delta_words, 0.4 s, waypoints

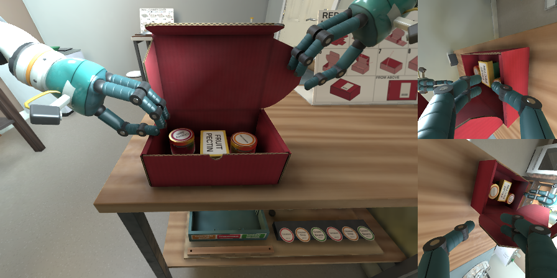R 183 91 323, -64 77 5, -73 -59 -33, 45, tips 0 -31 146, 12 31 147, -12 31 147. L -93 154 247, 82 57 3, -56 81 17, 17, tips 0 16 144, 12 -18 146, -12 -18 147. Base. Head -4 37. Camera 257, 0 60 80, 100 0 0

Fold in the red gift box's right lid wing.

R right 41 down 8 away 17 tipaway 9 ccw 10 tipleft 4 open 1t500500500i500500500m500500500 L left 1 down 11 near 1 tipaway 0 open 27t500527504i500500501m500500500 B500500500
